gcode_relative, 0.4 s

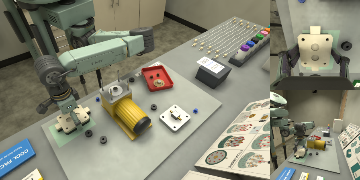R 489 -328 27, 0 0 -100, 97 -25 0, 95. Base. Camera 879 -473 574, -38 56 -74, 81 58 2

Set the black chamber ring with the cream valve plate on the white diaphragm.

G91 G1 X-0.3 Y0.5 Z-1.1 A0.0 B0.0 C0.0 S77.7
